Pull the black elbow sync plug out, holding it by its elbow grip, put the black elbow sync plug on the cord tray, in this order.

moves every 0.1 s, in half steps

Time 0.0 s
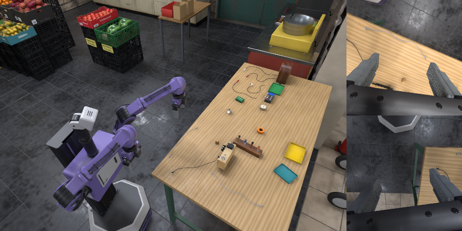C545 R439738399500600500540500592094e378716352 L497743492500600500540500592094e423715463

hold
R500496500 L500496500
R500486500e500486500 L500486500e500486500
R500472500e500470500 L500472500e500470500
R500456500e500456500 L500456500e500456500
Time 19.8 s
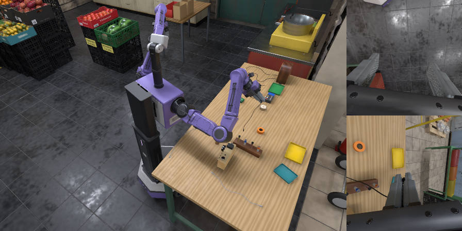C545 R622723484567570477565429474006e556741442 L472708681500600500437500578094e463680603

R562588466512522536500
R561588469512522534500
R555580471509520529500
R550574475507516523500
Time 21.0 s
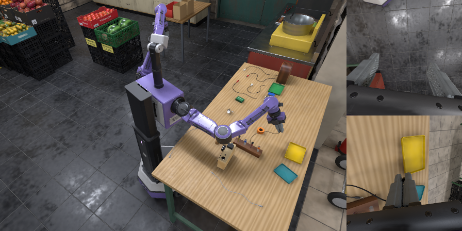C545 R655771465542587474575450456006e558744444 L472708682500600500437500578094e463680603

R573592466
R574590464
R574586464
R574582464
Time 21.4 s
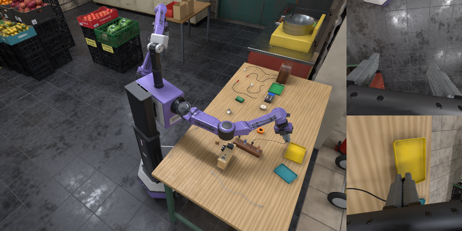C545 R668788458542587474575451456006e563741449 L472708682500600500437500578094e463680603

R567568468
R557554475
R543536483
R531524487
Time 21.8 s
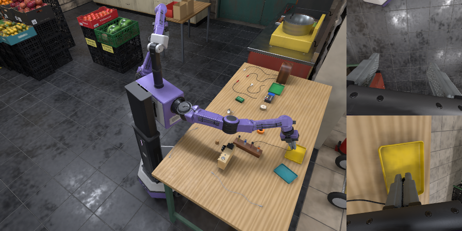C545 R678797453543587475575450456006e570740459 L472708682500600500437500578094e463680603

R519512494
R508504499500500500500
hold
hold
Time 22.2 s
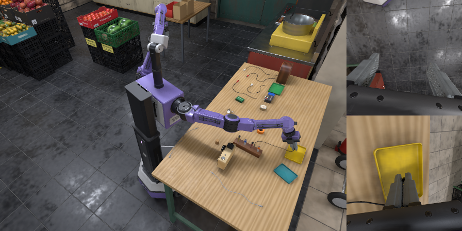C545 R679798452543587475575450456006e572741463 L472708682500600500437500578094e463680603

hold
hold
hold
hold
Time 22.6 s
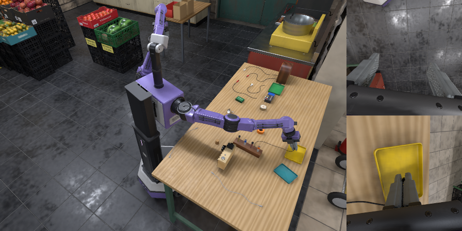C545 R679798452543587475575450456006e572741463 L472708682500600500437500578094e463680603

hold
hold
hold
hold
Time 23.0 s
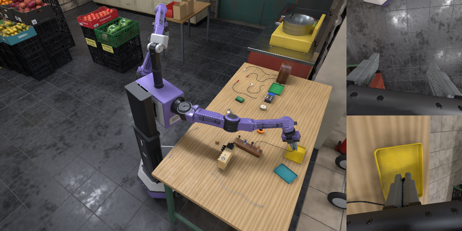C545 R679798453543587475575450456006e572741463 L472708682500600500437500578094e463680603

hold
hold
hold
hold
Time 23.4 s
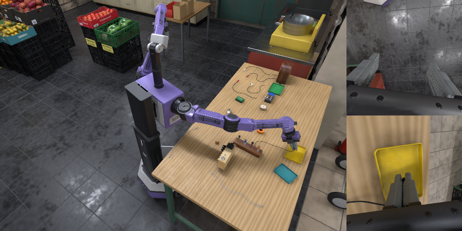C545 R679798453543587475575450456006e572741463 L472708682500600500437500578094e463680603

hold
hold
R500500500
hold
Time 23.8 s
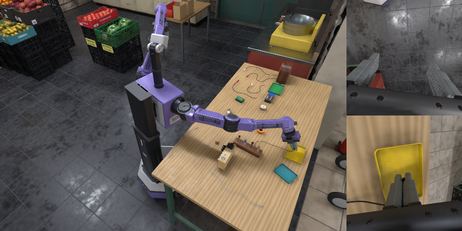C545 R679798452543587475575450456006e572741463 L472708682500600500437500578094e463680603

hold
hold
hold
hold
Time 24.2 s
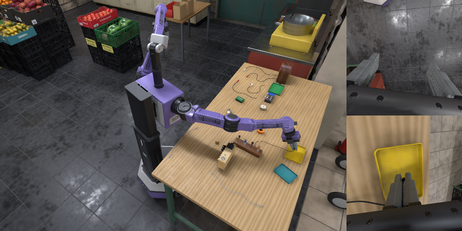C545 R679798452543587475575450456006e572741463 L472708682500600500437500578094e463680603

hold
R506512498
R513522495
R513526495
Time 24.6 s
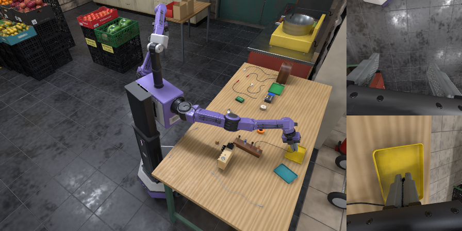C545 R681801452543587475575450456006e573742465 L472708681500600500437500578094e463680603

R509520496
R503512497
hold
R500500500
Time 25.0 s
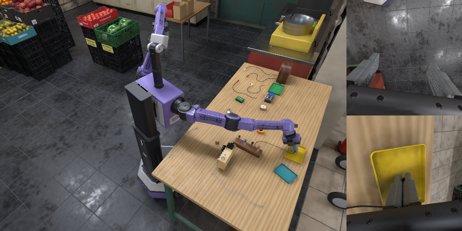C545 R681803451543587475575450456006e575743467 L472708682500600500437500578094e463680603

hold
hold
R500500500500500500510
R500498500500500500509
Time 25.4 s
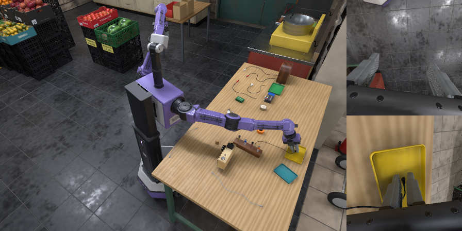C545 R681803451543587475575450456016e575744468 L472708682500600500437500578094e463680603

hold
R500500500
R498498501
R496488502
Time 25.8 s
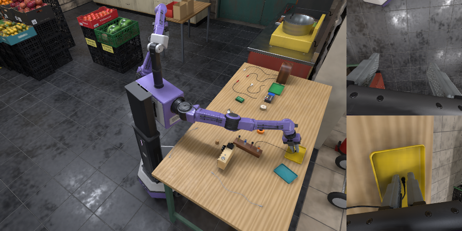C545 R681803452543587475575450456015e575743468 L472708682500600500437500578094e463680603

R493470503500500500516
R487446505
R482424509500500500540
R477406512500500500533
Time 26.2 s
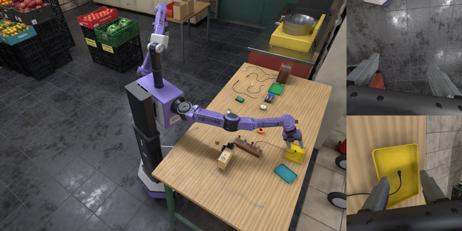C545 R679793453543587475575450456065e572740463 L472708682500600500437500578094e463680603

R476400514500500500534
R479408511
R482426509e490490485
R489456505
